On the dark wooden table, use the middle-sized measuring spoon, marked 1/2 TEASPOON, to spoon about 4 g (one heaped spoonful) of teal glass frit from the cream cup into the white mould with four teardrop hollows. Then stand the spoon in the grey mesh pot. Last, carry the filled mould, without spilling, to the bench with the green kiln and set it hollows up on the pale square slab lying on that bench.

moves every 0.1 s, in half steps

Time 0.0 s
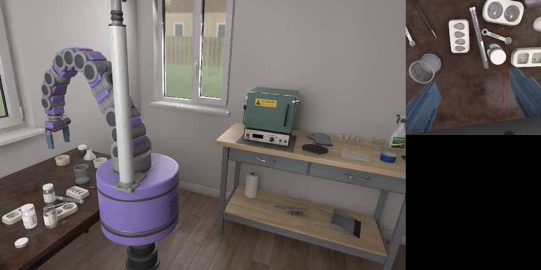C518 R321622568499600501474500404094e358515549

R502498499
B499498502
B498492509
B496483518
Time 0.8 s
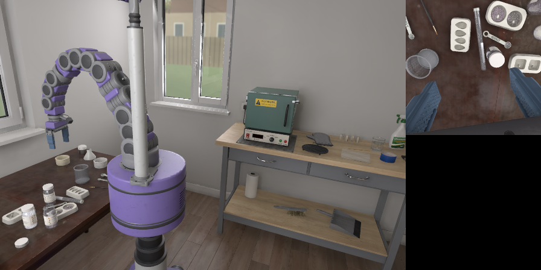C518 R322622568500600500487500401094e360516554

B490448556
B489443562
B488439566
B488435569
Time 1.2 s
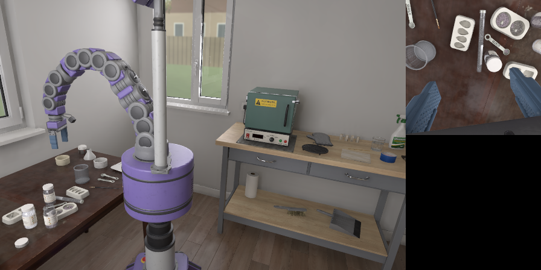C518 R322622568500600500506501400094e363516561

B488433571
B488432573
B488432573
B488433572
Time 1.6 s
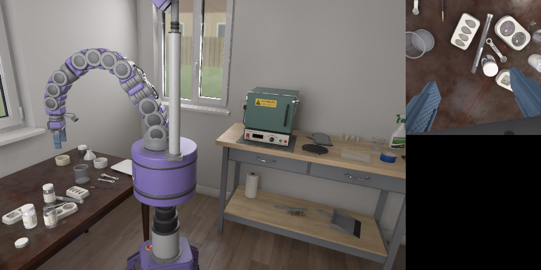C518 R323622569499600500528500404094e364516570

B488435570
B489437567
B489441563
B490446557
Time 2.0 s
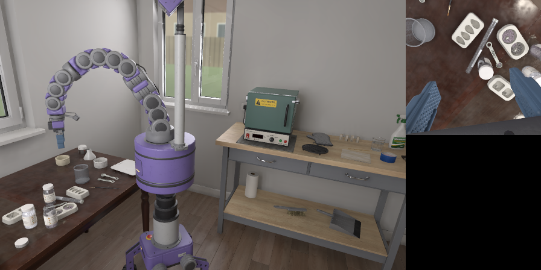C518 R323622569499600500547500412094e364516579

B491452551
R503496497 B492458544
B493465537
B494474529
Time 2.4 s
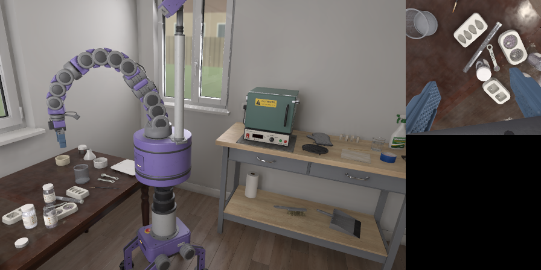C518 R323622570500600500558500418094e362515584

B496482521
B497489512
hold
hold
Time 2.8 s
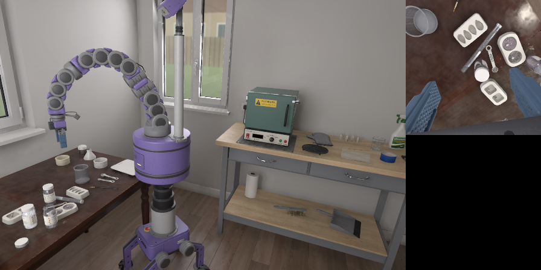C518 R324622570499600500560500420094e362515586

hold
hold
hold
R501488502496506499460
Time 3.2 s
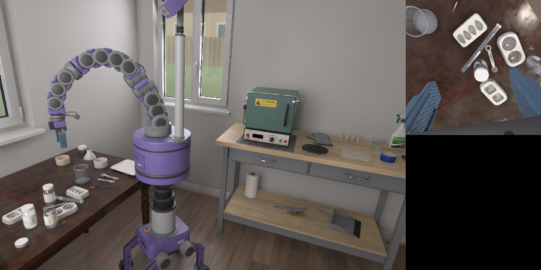C518 R324621569500600500560500420094e362515586

R503476497489512499460
R504456493481522499460
R503438489472532497460
R504430484463540493462
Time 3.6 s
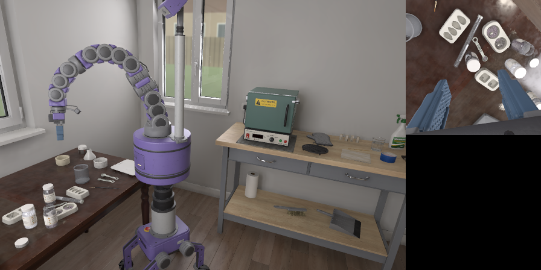C518 R324613568499599486546488412064e364510596

R504434484460546490500
R504448484459550484500
R506468482459548480500
R504486482462548475500
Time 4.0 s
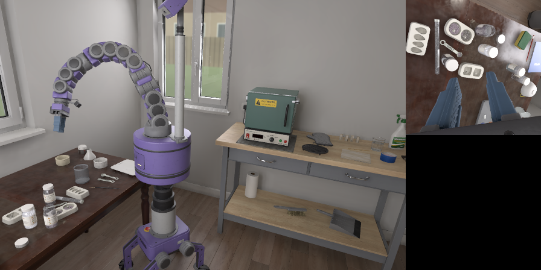C518 R325602563500589454505454411035e365508614

R502494483463548471500
R505500486463546469500
R507504486465546468500
R507510486466546466500
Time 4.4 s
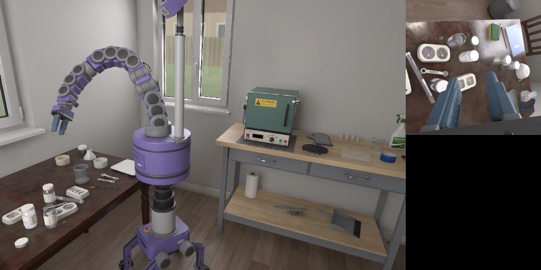C518 R325603560499573431462436433035e363517629

R503512487468546465500
R501518487470548465500
R503522489472546464500
R503528489474546464500
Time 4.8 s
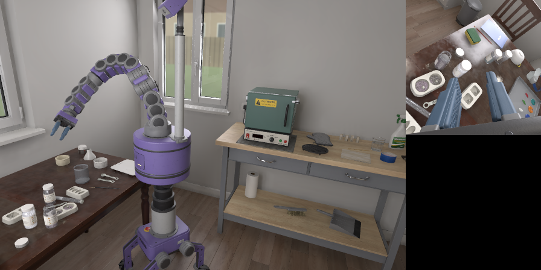C518 R325608558489557418427440468035e362531641

R502536491475548461500
R503544489477550461500
R498546492482546463500e509580525
R503536495488534472500
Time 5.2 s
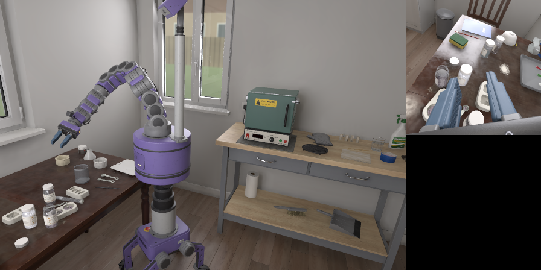C518 R325619556475548416408462506035e364550649

R503526497495522483500
R502520499497516488500
R501518498497514490500
R501518498497514490500
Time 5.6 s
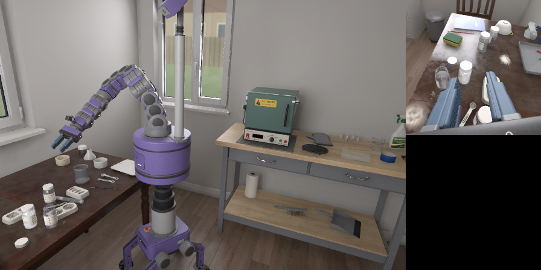C518 R324624555469548418406471519035e365558651

R503518497497514488500
R503520497497514488500
R501522498499514490500
R502526499499514490500
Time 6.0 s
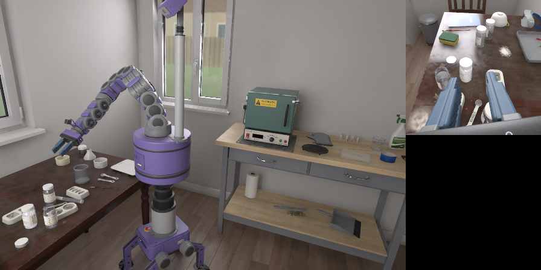C518 R324629555465549420406480529035e365562650

R504528499500514492500
R502528499500514492500
R502528499501514489500
R504526499501514489500
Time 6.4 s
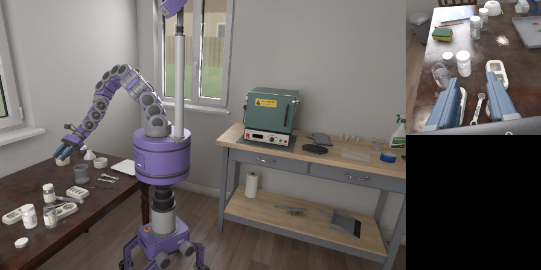C518 R324636555460552425409487539035e359560644

R503524497500514492500
R504532499499514490500
R502568499502524485500
R504612499507534480500
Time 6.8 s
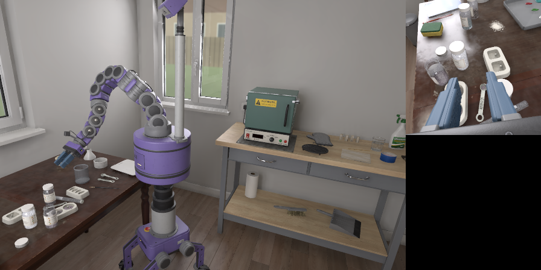C518 R324648554455557431415495552035e354563635

R503634497511532480500
R504636499514528484500e483594436
R504620501513524488500e492588448
R507604502510518489500e495572441
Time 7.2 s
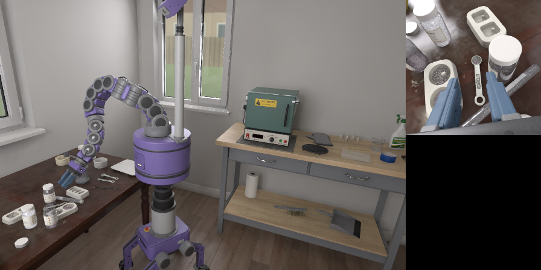C518 R325677554451568446426500567035e350581620

R504574501509512494500e500550454
R504544501505508497500e502530468
R504520501503506497500
hold
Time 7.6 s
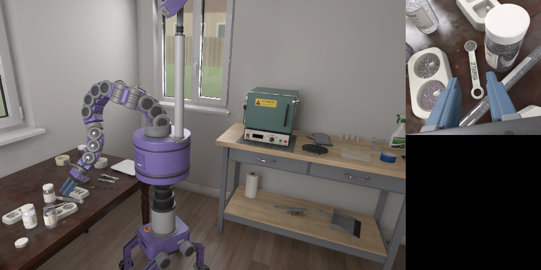C518 R325686554450571450430500571035e349589613

hold
hold
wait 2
R502496501
R504494501
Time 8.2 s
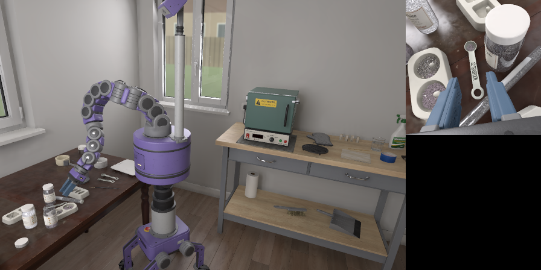C518 R325686554450571451430500571035e349589613

hold
hold
hold
R497506495498500501487
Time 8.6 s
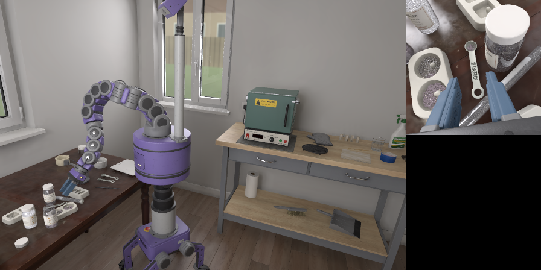C518 R325685554450571451430500571035e349588613

R491516488
R485528481
R484532477
R487530481
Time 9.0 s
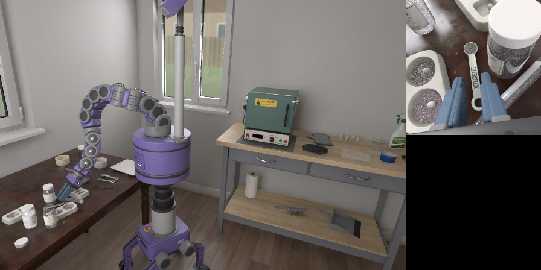C518 R321692550450570450430500571022e349593606

R490524486
R497520490
R497514495
R498510499501500502500
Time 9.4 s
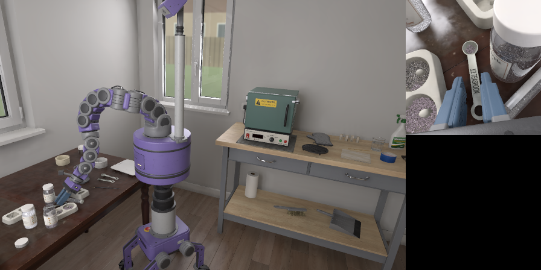C518 R319697548450570450430500571022e349596599

R499510498
hold
R502500501
hold
hold
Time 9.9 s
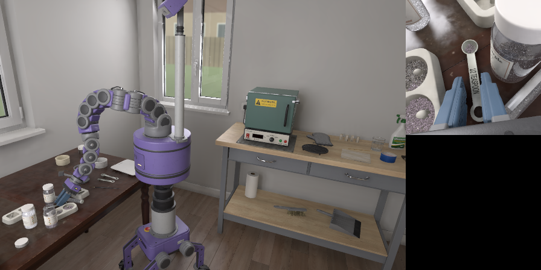C518 R319698547449570450430500571022e349597597

R500500500500500500477
hold
hold
hold
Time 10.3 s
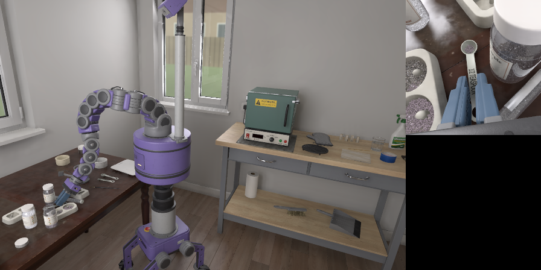C518 R319698547449570450430500571012e349597597

hold
hold
hold
hold
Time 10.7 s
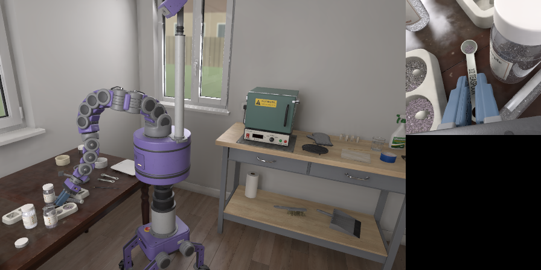C518 R319698547449570450430500571012e349597597

R504486501
R504468501
R500444500495498503500
R498424499490498509500e494464547
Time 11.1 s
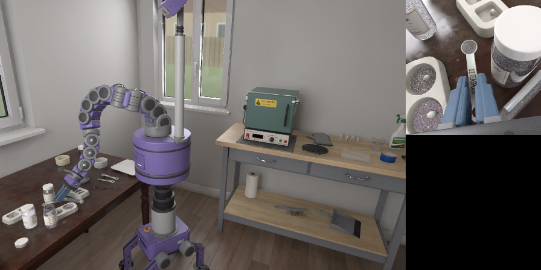C518 R319692547449569449429500571012e349593602

R499412502487498512500e495462557
R500404506485498512500e498464563
R493400519480500511500
R488404534475502509500
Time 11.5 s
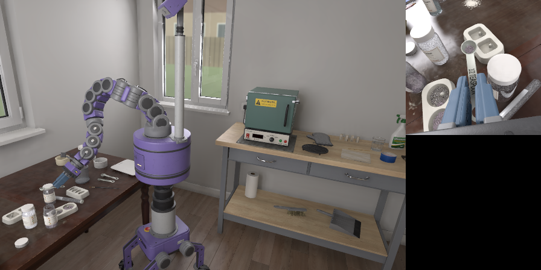C518 R318670550443558442430502571012e349584617

R481410555472504505500
R475420575471506501500
R467434594476504502500
R463448603483500505500
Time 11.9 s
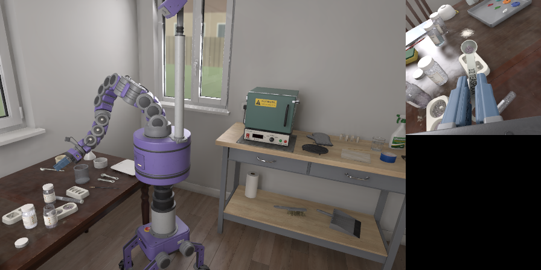C518 R312654568440545434432514572012e355581644

R460464612492496508500e515474595
R455474620501492510500
R458482621509488510500
R454486624518486512500
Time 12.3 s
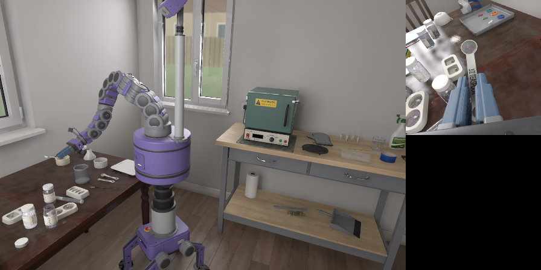C518 R302649595442542431426507567012e356573662

R453488624523484510500
R453492626529482509500
R454496624535482505500
R453498624538482504500
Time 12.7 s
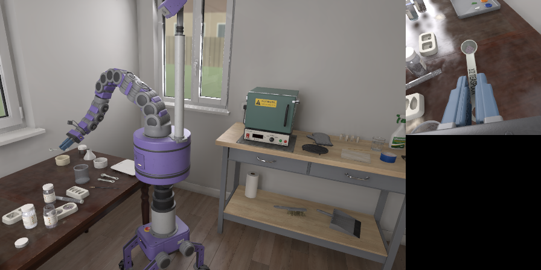C518 R292649623449555434417489555012e349561669

R452500623542482501500
R453504620545484498500
R456510613546488494500
R459518608545490492500
